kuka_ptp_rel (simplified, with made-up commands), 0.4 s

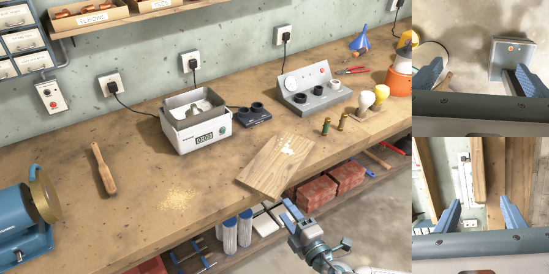R joints -36 5 117 -92 -55 11, 327 -425 11, 62 -78 0, 0 0 -100, 59. L joints -17 145 122 133 -49 24, 450 379 307, 0 0 -100, 0 -100 0, 110. Torso joints 808. Camera 359 88 703, 26 -72 -64, -95 -29 -6

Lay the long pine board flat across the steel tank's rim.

R: PTP_REL {A1 2.34, A2 5.45, A3 -1.28, A4 5.67, A5 -1.69, A6 -1.27}
L: PTP_REL {A1 -0.05, A2 0.22, A3 0.00, A4 0.19, A5 0.11, A6 -0.06}
